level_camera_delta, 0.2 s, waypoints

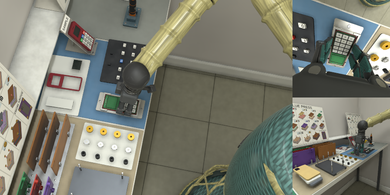R -2 1409 619, -14 99 3, -19 0 -98, 60. Base. Camera 2245, 5 91 41, 100 -5 0

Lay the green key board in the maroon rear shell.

R500500500500500501507 B500500500
